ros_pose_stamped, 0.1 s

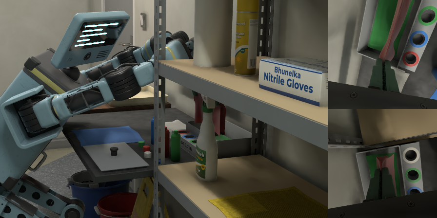R 732 -210 202, 33 -13 -94, -88 -39 -25, 3. L 666 -31 200, 37 3 -93, -86 -36 -35, 3. Base. Camera 540 -1979 576, 0 98 -22, 100 0 1
right_pose: {position: {x: 0.7317, y: -0.2102, z: 0.2021}, orientation: {x: -0.815, y: 0.551, z: -0.176, w: 0.037}}
right_gripper: {position: 0.0027}
left_pose: {position: {x: 0.6656, y: -0.0308, z: 0.2003}, orientation: {x: -0.812, y: 0.552, z: -0.146, w: 0.119}}
left_gripper: {position: 0.0027}
base: {forward: 0.0000, left: 0.0000, turn_left: 0.000}

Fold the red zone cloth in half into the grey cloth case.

right_pose: {position: {x: 0.7320, y: -0.2115, z: 0.1931}, orientation: {x: -0.819, y: 0.546, z: -0.175, w: 0.030}}
right_gripper: {position: 0.0000}
left_pose: {position: {x: 0.6667, y: -0.0325, z: 0.1914}, orientation: {x: -0.815, y: 0.552, z: -0.145, w: 0.102}}
left_gripper: {position: 0.0000}
base: {forward: -0.0002, left: 0.0001, turn_left: 0.000}
